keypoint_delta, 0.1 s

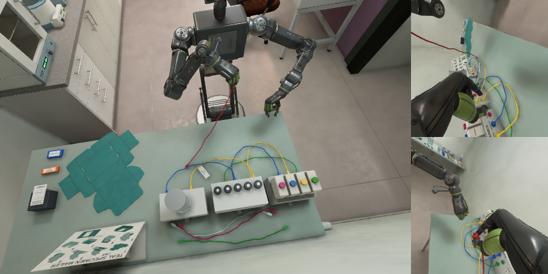R 85 775 657, 22 97 -9, 85 -23 -46, 1, tips 16 36 124, 16 59 126, 6 45 62, -10 43 56, -22 42 51. L 312 977 581, 7 74 -67, 100 -2 8, 13, tips 15 -27 124, 15 -67 125, 6 -43 74, -10 -40 66, -21 -39 59. Base. Camera 1175, -7 91 42, 100 7 0

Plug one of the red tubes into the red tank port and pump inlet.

R504500501502499498494501502t501512496i502488496m500500500r500500501l500500500 L503501501496499499505499500t500500500i500500500m500500500r500499499l501500500 B491545500
